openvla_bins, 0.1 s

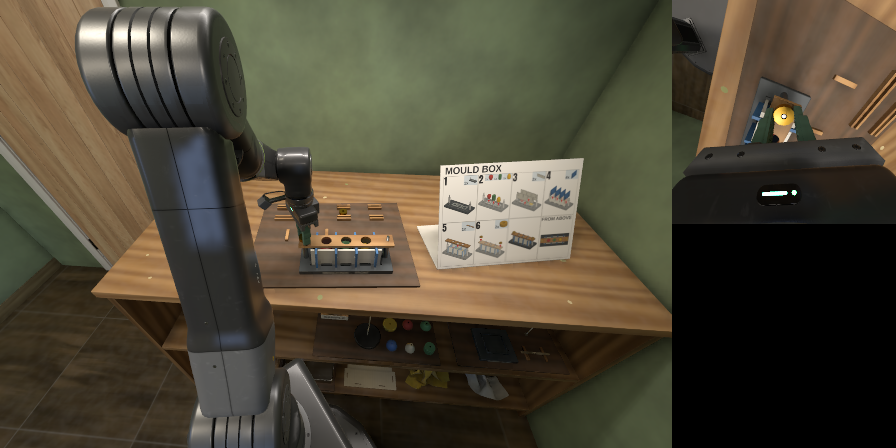R -89 34 752, 0 74 67, -47 -59 66, 27. Base. Head -34 42. Camera 1489, 0 -74 -67

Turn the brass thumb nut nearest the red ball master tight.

128 128 128 128 160 156 49 128 128 128 128 128
